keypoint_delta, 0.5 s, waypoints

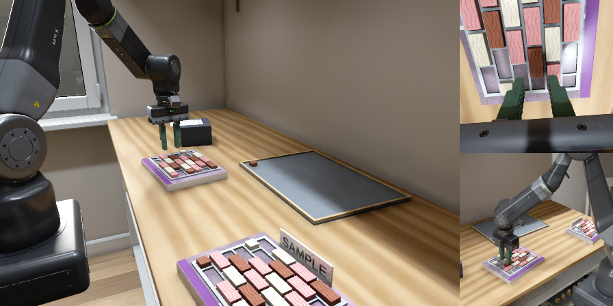R -183 303 969, 0 100 0, -87 0 -50, 28. Base. Camera 370, -1 32 95, 100 2 0

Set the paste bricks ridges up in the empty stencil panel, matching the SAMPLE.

R686500476500499502501499499 B500500500
